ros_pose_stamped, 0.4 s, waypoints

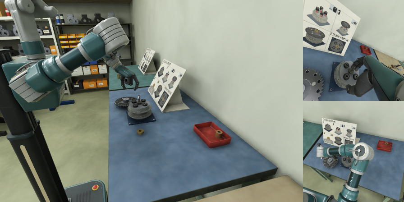R 456 50 178, 2 0 -100, 85 -53 2, 52, tips 14 13 124, 24 80 125, 6 80 125, -10 39 65, -21 39 59. Base. Camera 309 -816 480, 28 87 -41, 95 -32 -3
pose: {position: {x: 0.4557, y: 0.0500, z: 0.1778}, orientation: {x: 0.874, y: 0.486, z: 0.006, w: 0.006}}
gripper: {position: 0.0522}
thumb: {thumb_x: 0.0144, thumb_y: 0.0131, thumb_z: 0.1239}
index: {index_x: 0.0240, index_y: 0.0801, index_z: 0.1253}
middle: {middle_x: 0.0058, middle_y: 0.0803, middle_z: 0.1252}
ring: {ring_x: -0.0099, ring_y: 0.0392, ring_z: 0.0649}
little: {little_x: -0.0214, little_y: 0.0389, little_z: 0.0593}
base: {forward: 0.0000, left: 0.0000, turn_left: 0.000}

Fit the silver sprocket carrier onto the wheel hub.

pose: {position: {x: 0.4439, y: 0.1890, z: 0.0938}, orientation: {x: 0.821, y: 0.570, z: 0.003, w: -0.001}}
gripper: {position: 0.0516}
thumb: {thumb_x: 0.0145, thumb_y: 0.0132, thumb_z: 0.1239}
index: {index_x: 0.0239, index_y: 0.0808, index_z: 0.1253}
middle: {middle_x: 0.0058, middle_y: 0.0804, middle_z: 0.1252}
ring: {ring_x: -0.0099, ring_y: 0.0402, ring_z: 0.0658}
little: {little_x: -0.0208, little_y: 0.0392, little_z: 0.0590}
base: {forward: -0.0001, left: 0.0000, turn_left: 0.000}
